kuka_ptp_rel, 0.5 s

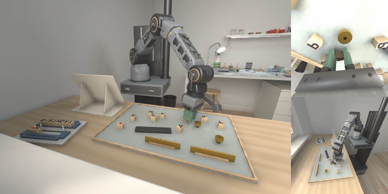R joints -46 53 80 -3 54 -13, 422 368 31, -6 -13 -99, 88 -47 1, 23. Torso joints 458. Base. Camera 996 361 312, -89 -31 -33, -32 95 -1

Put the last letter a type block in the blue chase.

PTP_REL {A1 3.18, A2 -6.97, A3 3.30, A4 -0.14, A5 3.59, A6 -4.96}
GRIP(0.0)
